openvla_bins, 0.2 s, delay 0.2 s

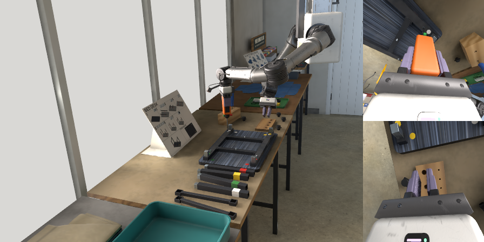R 517 -39 2052, -22 94 -27, -89 -8 44, 16. L 258 -103 1938, 10 94 32, -8 -31 95, 42. Base. Camera 754, -8 -94 -32

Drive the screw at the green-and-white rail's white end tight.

128 128 128 128 128 128 44 128 128 128 128 128 128 86 128 128 128
